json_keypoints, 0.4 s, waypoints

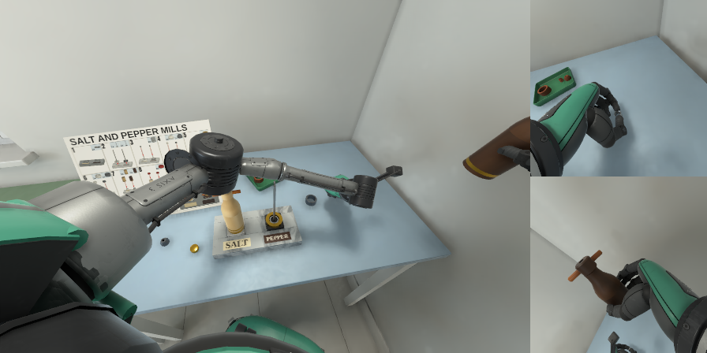R 486 -269 352, 70 70 -14, 71 -70 0, 47, tips 15 14 124, 21 75 126, 4 75 126, -13 73 122, -28 90 109. L 573 -72 42, 24 -29 -93, -76 -65 0, 2, tips 17 -34 106, 18 -58 108, 7 -44 64, -10 -41 57, -22 -41 52. Base. Head 21 40. Camera 113 30 529, 66 28 -70, 36 -93 -3
{"right": {"points": [402.6, -353.2, 368.6, 462.4, -245.3, 351.7, 509.8, -292.1, 351.8], "thumb": [14.6, 13.7, 124.4], "index": [20.8, 75.3, 125.5], "middle": [4.3, 75.4, 125.6], "ring": [-13.3, 73.2, 121.8], "little": [-27.9, 90.1, 109.0]}, "left": {"points": [543.6, -37.6, 153.0, 564.3, -79.3, 41.8, 581.4, -64.9, 41.9], "thumb": [17.4, -33.7, 105.8], "index": [18.5, -58.5, 108.3], "middle": [6.5, -43.6, 63.7], "ring": [-9.6, -40.8, 57.1], "little": [-21.6, -40.6, 51.8]}, "base": [0.0, 0.0, 0.000], "head": [0.373, 0.701]}

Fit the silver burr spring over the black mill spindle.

{"right": {"points": [402.4, -352.5, 369.0, 467.5, -249.9, 352.1, 504.3, -286.2, 352.2], "thumb": [16.0, 32.0, 121.7], "index": [20.5, 64.4, 123.6], "middle": [4.1, 70.7, 124.0], "ring": [-13.3, 72.0, 121.6], "little": [-27.8, 90.2, 109.0]}, "left": {"points": [513.9, 16.2, 226.2, 541.2, -21.5, 115.1, 554.5, -6.6, 115.1], "thumb": [18.3, -38.0, 103.3], "index": [19.6, -52.4, 105.1], "middle": [6.5, -44.6, 62.7], "ring": [-10.3, -43.5, 55.6], "little": [-21.8, -42.2, 50.5]}, "base": [-0.1, 0.0, 0.000], "head": [0.372, 0.701]}
